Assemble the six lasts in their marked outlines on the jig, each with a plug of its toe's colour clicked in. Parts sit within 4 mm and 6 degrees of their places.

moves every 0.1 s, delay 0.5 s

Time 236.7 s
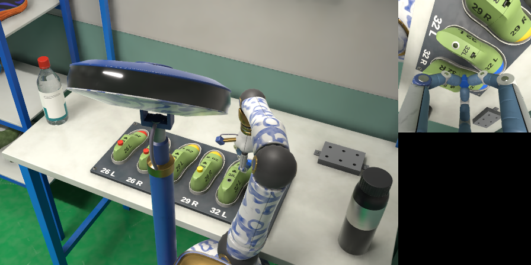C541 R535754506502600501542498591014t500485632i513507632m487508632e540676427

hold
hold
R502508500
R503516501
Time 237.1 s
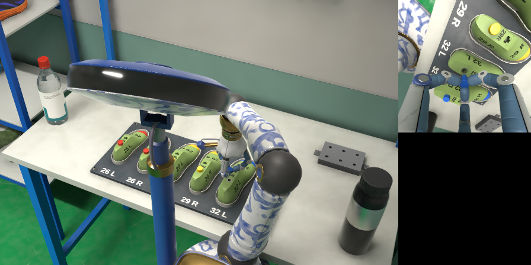C541 R522754501501600501542499591014t500485632i513507632m487508632e542676423

R502515501
R501510501
R500508500
R500508500
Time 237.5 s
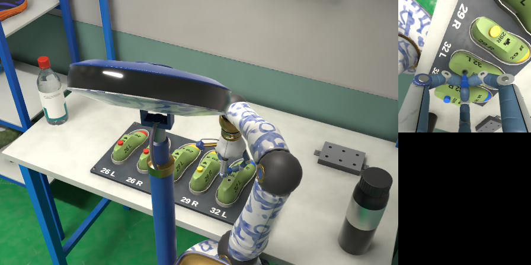C541 R522754501500600501543499591014t500485632i513508632m487508632e542676423

R500508500
R500507500
R500505500
hold
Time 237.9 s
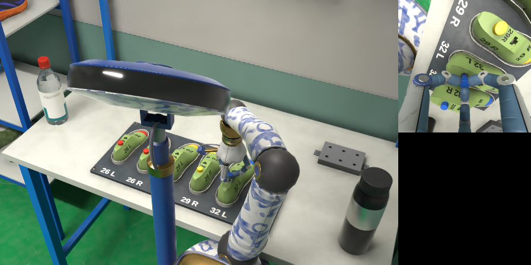C541 R523760501500600500543500590014t500485632i513508632m487508632e541676424

hold
R500501500t500506496i492496495m509495494
R500503500t500510493i486493490m515492489
R500505500t500515489i481489484m520489483
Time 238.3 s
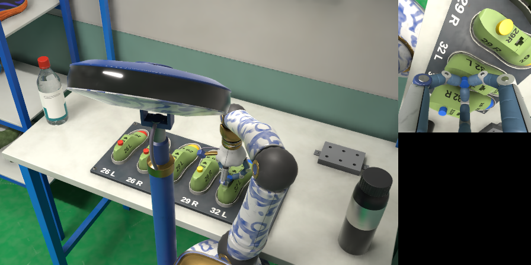C541 R523763501500600500543500590014t500485632i513508632m487508632e540676425

R500505500
R500505500i480489484
hold
hold
R500501500t500508495i489494493m511494493
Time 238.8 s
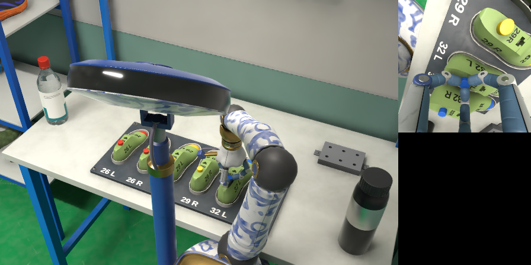C541 R523764501500600501543499590014t500485631i513508632m487508631e540676425

R500498500t500499500i499500500m501500500
R500498500i501500500m499500500
R500498500t500498500i501501500m499501500
Rt500498499i502501499m499501499
Rt500497499i502502499m498501499
Rm498501500
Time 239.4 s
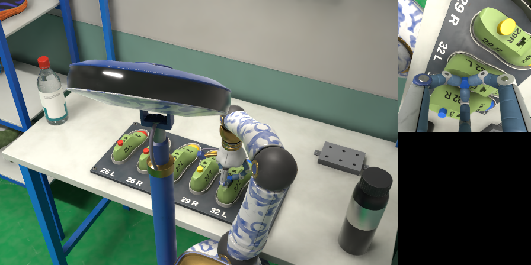C541 R523764501500600501543499590014t500485631i513508632m488508631e540676425

R500498500t500498501i502501501m498501501
R501488500i502501501m498501501e506501498
R501476500t500499501e509502495
R500465500t500499501m498500501
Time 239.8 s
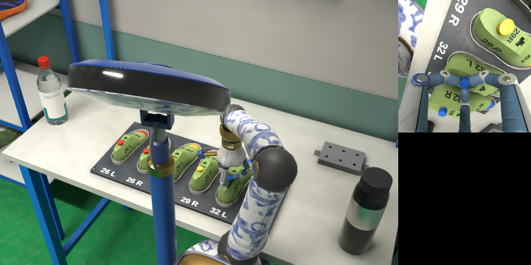C541 R523763501500600501543499590018t500483631i515509632m486509631e540676425

R499460500t500497501i503501501m497501501
R500461500t500492501i507504501m492504501
R500466500t500487502i512507503m488507503
R500476500t500486506i513508507m487508507
